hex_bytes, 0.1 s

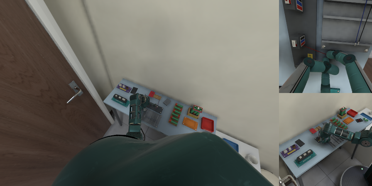R 38 808 407, 3 100 2, -81 4 -59, 14, tips 0 22 121, 10 6 152, -10 6 152. Base. Head -35 55. Camera 824, 0 82 57, 100 0 0

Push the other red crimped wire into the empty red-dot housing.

7EF80480280080082CE77800800800800800800800800800800800800800800
